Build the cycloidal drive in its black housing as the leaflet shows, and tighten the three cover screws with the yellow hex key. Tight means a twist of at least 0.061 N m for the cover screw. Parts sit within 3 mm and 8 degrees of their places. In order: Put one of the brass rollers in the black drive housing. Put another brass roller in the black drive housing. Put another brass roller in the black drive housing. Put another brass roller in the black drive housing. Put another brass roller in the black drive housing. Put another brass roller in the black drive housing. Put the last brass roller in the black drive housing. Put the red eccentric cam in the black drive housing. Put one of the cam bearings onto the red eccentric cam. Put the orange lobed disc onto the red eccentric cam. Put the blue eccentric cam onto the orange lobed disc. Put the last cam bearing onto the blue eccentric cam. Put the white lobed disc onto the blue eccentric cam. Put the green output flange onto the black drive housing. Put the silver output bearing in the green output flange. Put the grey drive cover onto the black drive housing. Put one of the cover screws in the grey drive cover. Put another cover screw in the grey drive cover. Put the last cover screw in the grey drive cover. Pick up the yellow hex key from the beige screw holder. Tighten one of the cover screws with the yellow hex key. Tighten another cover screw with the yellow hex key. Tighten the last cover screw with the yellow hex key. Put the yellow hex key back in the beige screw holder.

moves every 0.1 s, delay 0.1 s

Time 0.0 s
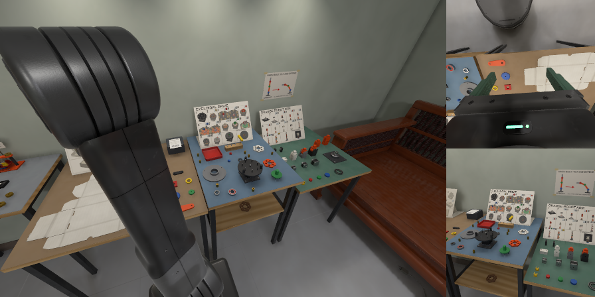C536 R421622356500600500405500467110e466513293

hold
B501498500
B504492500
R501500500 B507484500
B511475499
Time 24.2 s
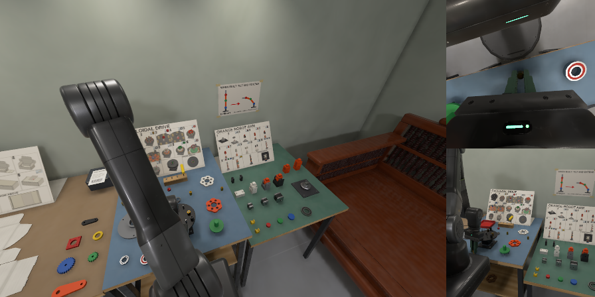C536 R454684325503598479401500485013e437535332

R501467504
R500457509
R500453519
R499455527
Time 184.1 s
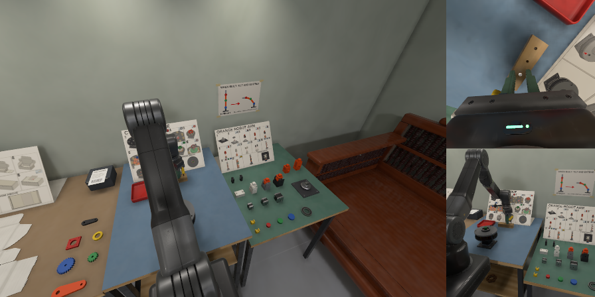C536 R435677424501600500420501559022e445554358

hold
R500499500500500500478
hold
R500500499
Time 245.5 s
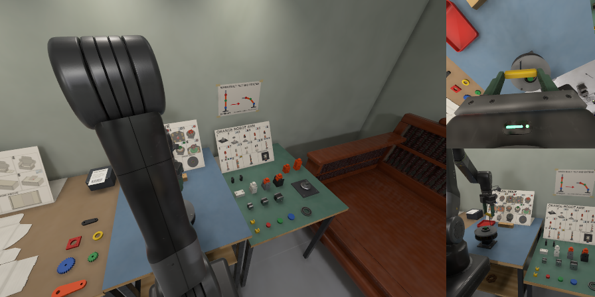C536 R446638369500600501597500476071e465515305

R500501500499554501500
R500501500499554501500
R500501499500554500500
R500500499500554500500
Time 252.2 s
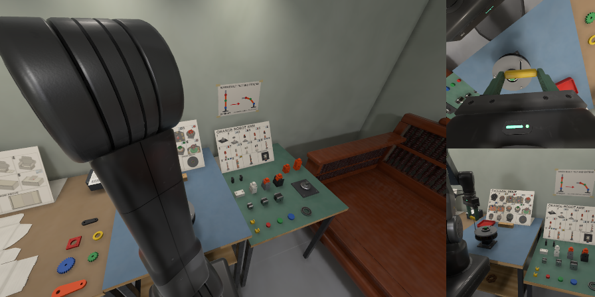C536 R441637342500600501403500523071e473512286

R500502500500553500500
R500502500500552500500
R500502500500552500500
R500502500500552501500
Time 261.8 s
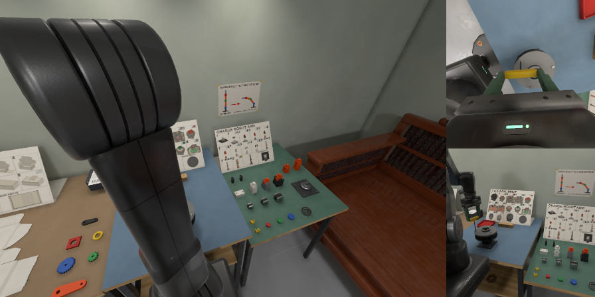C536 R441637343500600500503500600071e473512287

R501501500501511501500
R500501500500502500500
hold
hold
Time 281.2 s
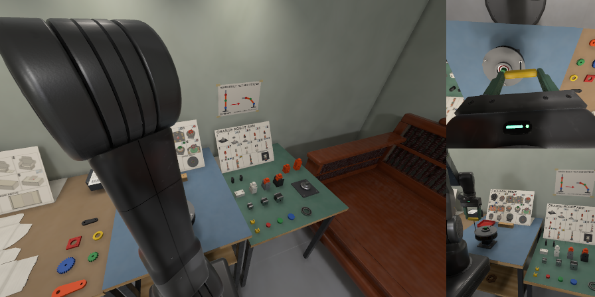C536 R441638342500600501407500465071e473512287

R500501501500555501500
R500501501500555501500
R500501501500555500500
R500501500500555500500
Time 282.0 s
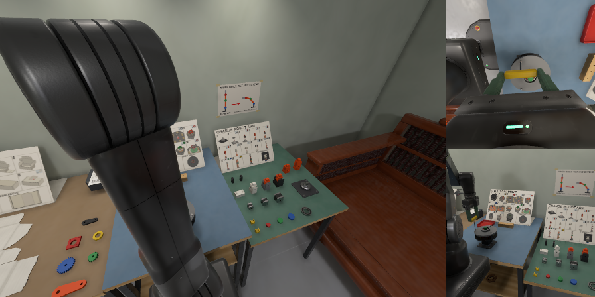C536 R441638342500600501471499596071e473512287

R501501500500551500500
R501501500500532500500
R501501500500512500500
hold
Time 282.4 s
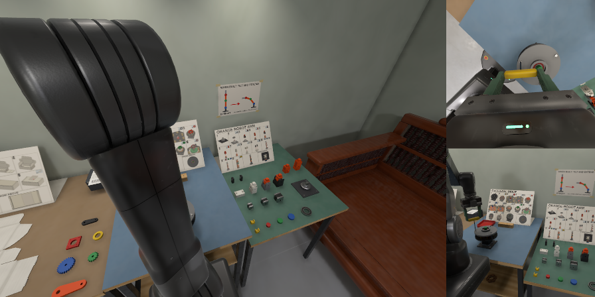C536 R441638342499600500529500596071e473512287

hold
R500498500500477499500
R500495500500454499500
R500496500500445500500
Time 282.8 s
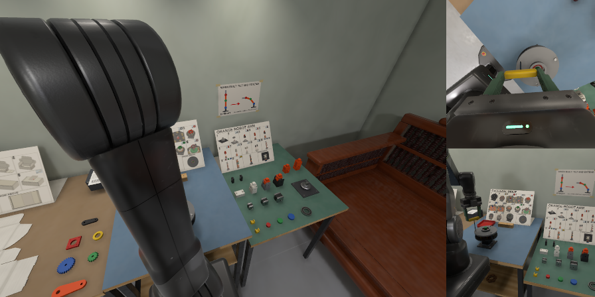C536 R441637342500600500507500600071e473512287

R501498500500445500500
R501500500500446500500
R500500499500446500500
R500500500500446500500
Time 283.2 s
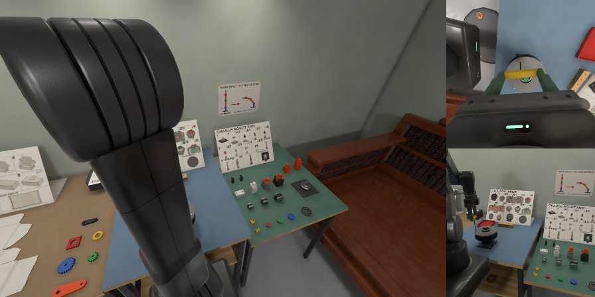C536 R441637342500600500432500574071e474512286

R500499500500445500500
R500499500500445500500
R500500500500445500500
R501500500500446499500
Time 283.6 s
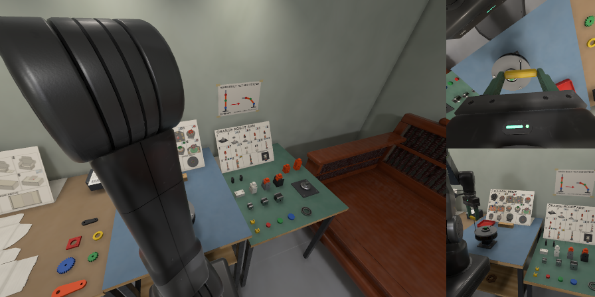C536 R441636342500600500400500500071e474512286

R501500500500446499500
R500500500500445500500
R500500500500445500500
R500500500500445500500
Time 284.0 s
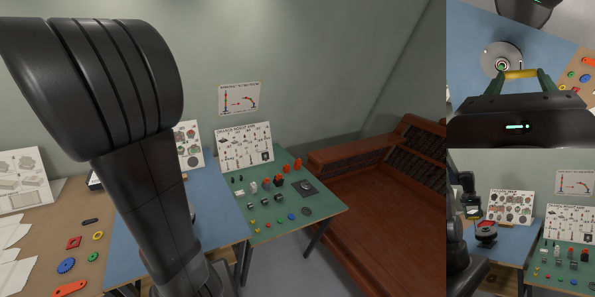C536 R441637342500600500432500427071e473512286

R501500500500445500500
R501499500500446500500
R500499500501446500500
R500500500501445500500
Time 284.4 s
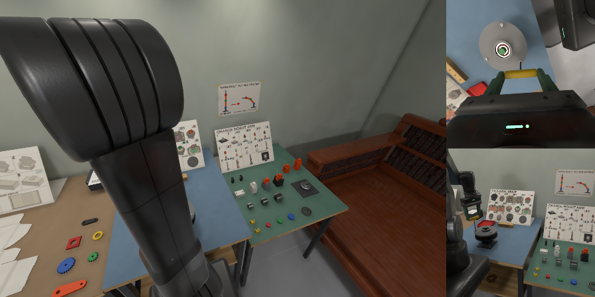C536 R441636342500600500506500400071e474512286

R500500500500445500500
R500500500500446500500
R500500500500446500500
R501500500500445499500
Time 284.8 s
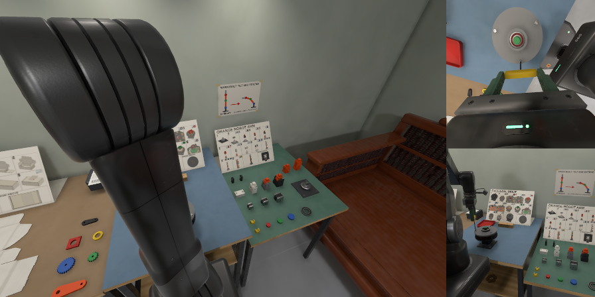C536 R441637342500600500577501436071e474512286

R500499500500445499500
R500499500500445500500
R500500500500449500500
R501500500500468500500
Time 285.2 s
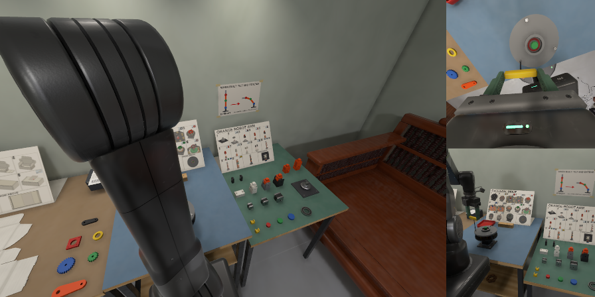C536 R441636343500600500599500513071e473512286

hold
hold
R500500500500500500500
hold
hold
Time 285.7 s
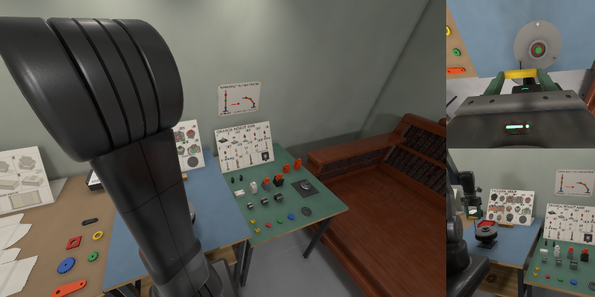C536 R441637343500600500595500532071e473512286

R500500499
R500501499
R500503500
R500505500500503500500
R500503500500522501500
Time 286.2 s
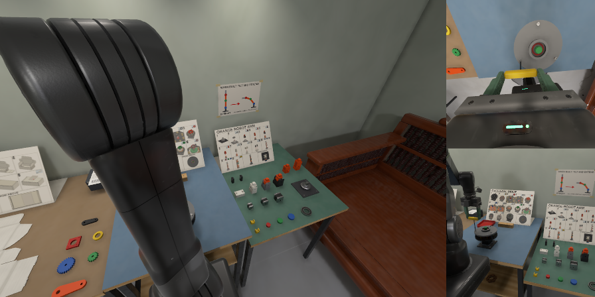C536 R441637342500600500595500531071e473512287

R500501499500543501500
R500501500500553501500
R500501500500555500500
R500501500499556500500
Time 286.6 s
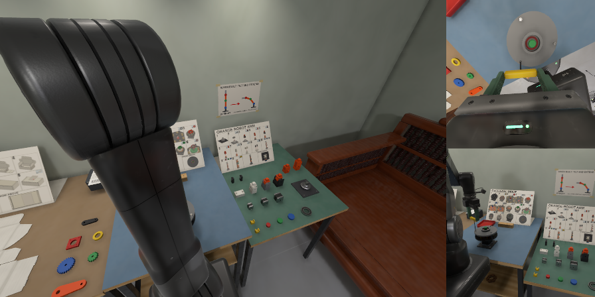C536 R441638342500600501598500480071e473512287

R500501500500555501500
R500501499500555501500
R500501500500555501500
R500501500500555501500
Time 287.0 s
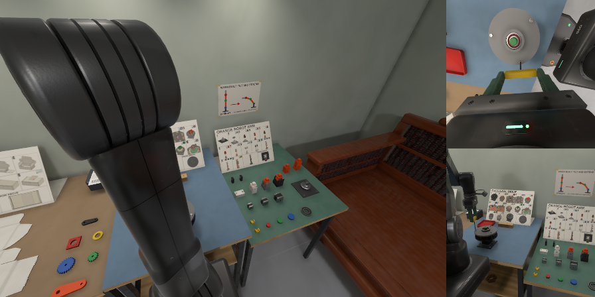C536 R441638342500600501552501414071e473512287

R500501500500556501500
R500501500500556500500
R500501500499555500500
R500501500500555501500
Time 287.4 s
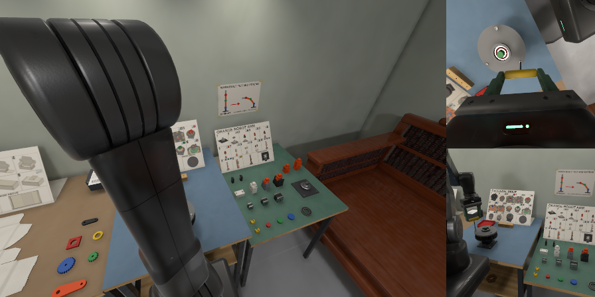C536 R441638342500600501472501404071e473512287

R500501500500555501500
R500501500500555501500
R500501500500555500500
R500501500500555500500
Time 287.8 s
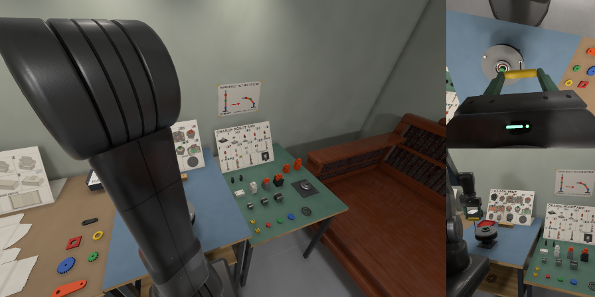C536 R441638342500600500411500454071e473512287

R500501500500555500500
R500501500500556501500
R500501500500556501500
R500501500500555500500
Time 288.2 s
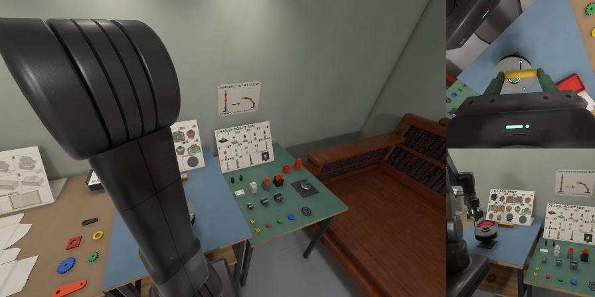C536 R441638342500600500406500534071e473512287

R500501500500555500500
R501501500500555500500
R501501500500555501500
R501501500500555500500
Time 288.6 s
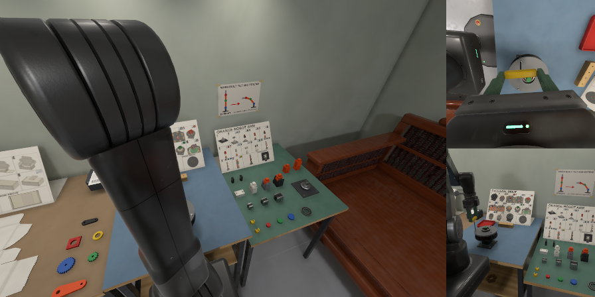C536 R441638342500600500461500592071e473512287

R501501500500551500500
R501501500500532500500
R501501500500512500500
hold
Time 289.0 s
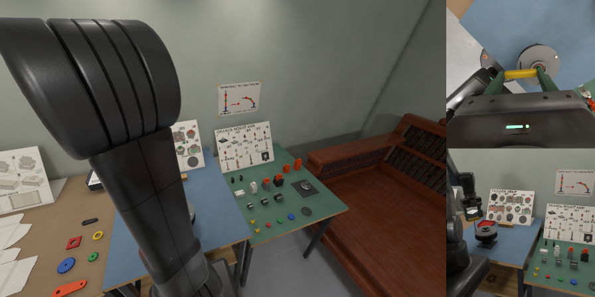C536 R441638342499600501527500596071e473512287

hold
R500498500500477499500
R500495500500455499500
R500496500500446500500
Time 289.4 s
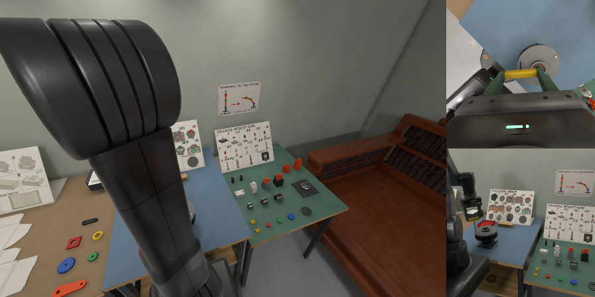C536 R441638342500600500516500599071e473512287

R501498500500446500500
R500499500500446500500
R500499499500446500500
R500500499500445500500
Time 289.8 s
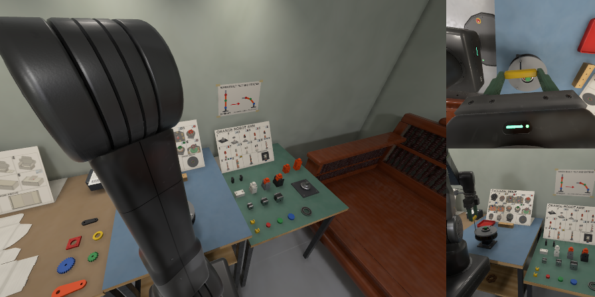C536 R441637342500600500440500580071e473512286

R501500500500445500500
R500500500500446499500
R500500500500446499500
R500500500500445500500
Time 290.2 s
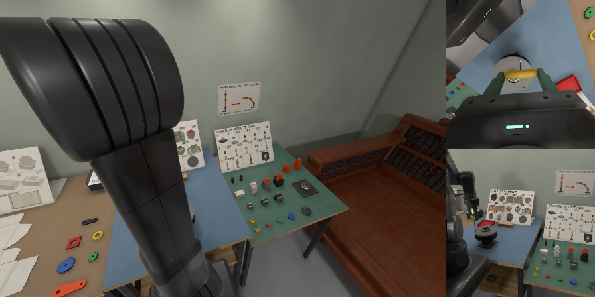C536 R441637342500600500401500511071e473512286

R501500500500445500500
R501499500500446500500
R500499500500446500500
R500500500500445500500
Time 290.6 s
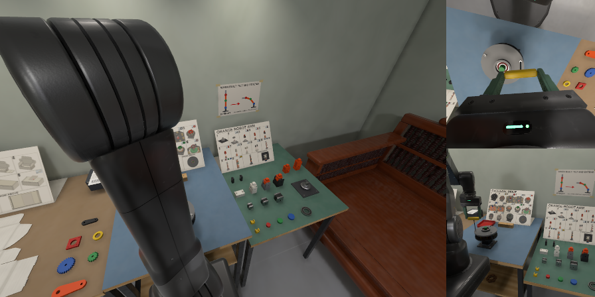C536 R441637342500600500424500435071e473512286

R500500500500445500500
R501500500501446500500
R501500500501446500500
R500500500500445499500
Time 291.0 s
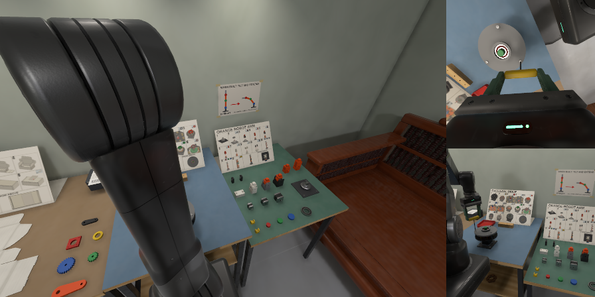C536 R441637342500600500496500400071e474512286

R500499500500445499500
R500500500500445500500
R500500500500446500500
R500500500500446500500
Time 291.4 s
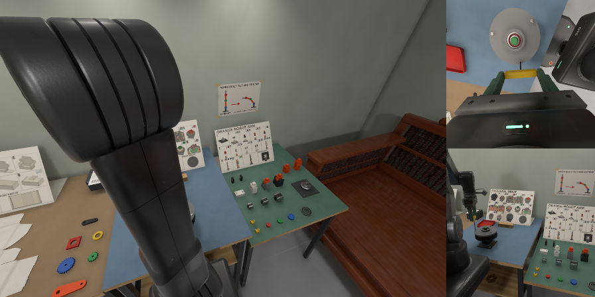C536 R441637342500600500571500429071e473512286

R500499500500445500500
R500499500500445500500
R500500500500449500500
R500500500500468500500
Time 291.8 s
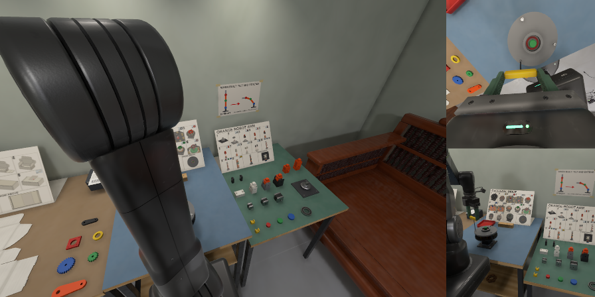C536 R441637342500600500600500503071e473512286

hold
hold
R501500500500500500500
hold
hold
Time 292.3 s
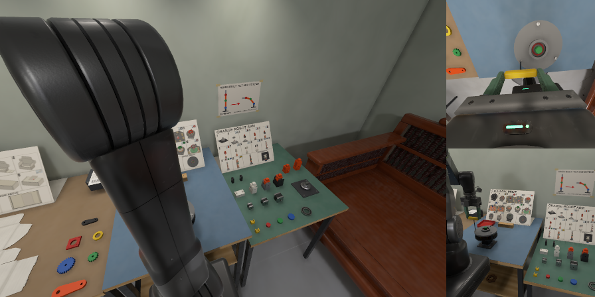C536 R441637342500600500595500531071e473512286

R500503500
R500506500500503500500
R500504500500520500500
R500501499500538500500
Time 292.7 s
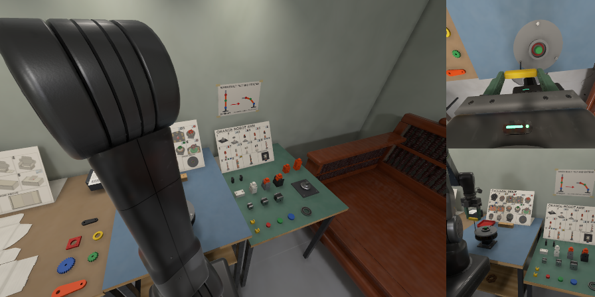C536 R441638342500600500597500526071e472512287

R501501499500546501500
R501501499500548501500
R500501500499548501500
R500501500499548500500
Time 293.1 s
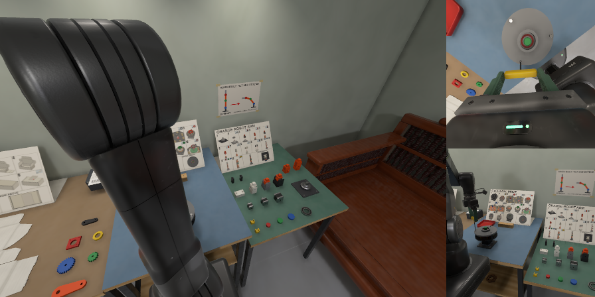C536 R441638342500600501592501460071e473512287

R500501499500549500500
R500501499500549500500
R500501500500548501500
R500501500499548501500
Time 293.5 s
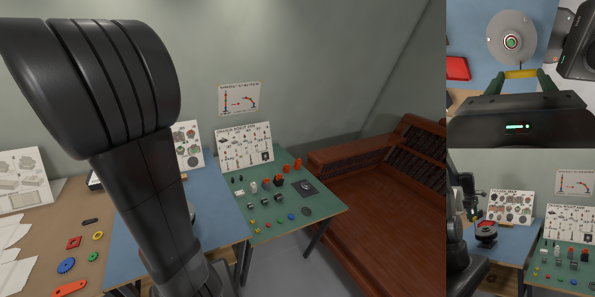C536 R441638342500600501543501410071e473512287

R500501500500549501500
R500501500500549501500
R500501500500549501500
R500501500500547501500
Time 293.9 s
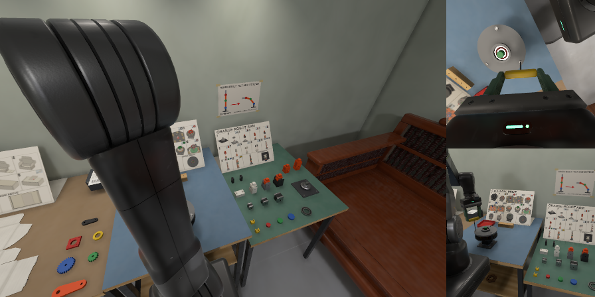C536 R441638342500600500474500403071e472512287

R500501500500531501500
hold
hold
R500500500500500500500
